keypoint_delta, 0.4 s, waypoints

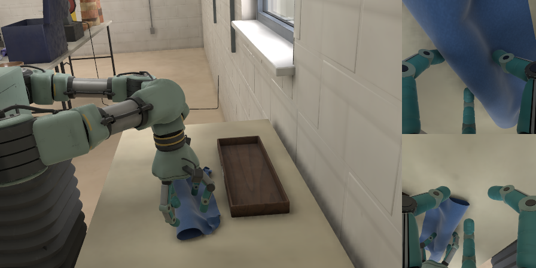R -62 465 719, 10 99 1, -99 10 -3, 60, tips 0 -38 146, 33 19 147, -33 19 146. L -98 568 960, -1 100 1, 98 0 18, 73, tips 0 44 147, 39 -22 147, -39 -22 147. Base. Camera 596, -2 38 92, 100 6 0

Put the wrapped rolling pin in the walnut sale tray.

R500500500505500500496501500t500500500i500500500m500500500 L500500500483500497518500503t500481500i500500500m501500500 B500500500
